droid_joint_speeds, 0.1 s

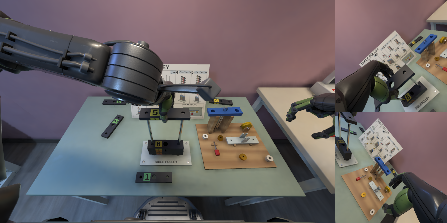R joints 106 109 -79 126 105 -76 -5, 309 -399 282, 1 1 -100, 91 42 1, 53, tips 15 13 124, 23 80 125, 6 81 125, -10 41 66, -22 39 59. L joints 116 24 -87 131 79 -88 99, 347 2 299, 2 -3 -100, -98 18 -3, 34, tips 15 -20 124, 24 -71 125, 6 -67 125, -10 -43 56, -22 -41 51. Torso joints 337. Base. Head 0 49. Camera 99 -2 583, 66 0 -75, 0 -100 0

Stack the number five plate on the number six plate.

[0.01, -0.01, 0.02, -0.01, 0.02, -0.03, 0.00, 0.45, 0.000, 0.000, 0.000, 0.000, 0.000, 0.000, 0.000, 0.000, 0.000, 0.000, 0.000, 0.000, 0.000, 0.000, 0.000, 0.08, -0.02, -0.15, 0.02, -0.02, 0.12, 0.07, 0.80, 0.000, 0.000, 0.000, 0.000, 0.000, 0.000, 0.000, 0.000, 0.000, 0.000, 0.000, 0.000, 0.000, 0.000, 0.000, -0.009, 0.000, 0.000, 0.00, 0.00, 0.00]
